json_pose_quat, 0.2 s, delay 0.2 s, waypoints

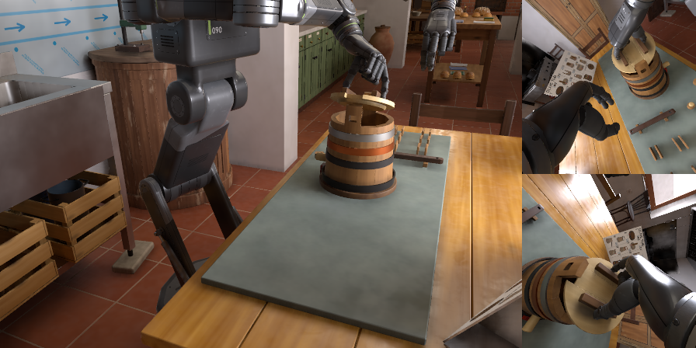R 460 87 1055, 10 -43 -90, 98 21 1, 59, tips 15 -4 125, 15 94 126, 6 45 63, -10 43 56, -22 42 51. L 524 307 1100, 0 0 -100, -31 95 0, 38, tips 15 -20 124, 24 -73 126, 7 -73 125, -10 -40 66, -21 -39 60. Base. Camera 982 -869 1315, -62 67 -41, 74 67 -2
{"right": {"position": [0.460, 0.087, 1.055], "rotation": [0.180, 0.614, 0.756, -0.139], "gripper": 0.059, "thumb": [0.015, -0.004, 0.125], "index": [0.015, 0.094, 0.126], "middle": [0.006, 0.045, 0.063], "ring": [-0.010, 0.043, 0.056], "little": [-0.022, 0.042, 0.051]}, "left": {"position": [0.524, 0.307, 1.100], "rotation": [0.001, 0.158, -0.987, 0.002], "gripper": 0.038, "thumb": [0.015, -0.020, 0.124], "index": [0.024, -0.073, 0.126], "middle": [0.007, -0.073, 0.125], "ring": [-0.010, -0.040, 0.066], "little": [-0.021, -0.039, 0.060]}, "base": [0.000, 0.000, 0.000]}

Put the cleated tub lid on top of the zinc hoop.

{"right": {"position": [0.457, 0.099, 1.045], "rotation": [0.166, 0.612, 0.762, -0.132], "gripper": 0.043, "thumb": [0.015, 0.013, 0.127], "index": [0.016, 0.076, 0.127]}, "left": {"position": [0.524, 0.306, 1.101], "rotation": [-0.001, 0.154, -0.988, 0.003], "index": [0.024, -0.074, 0.126], "middle": [0.006, -0.073, 0.125], "ring": [-0.010, -0.041, 0.065]}}
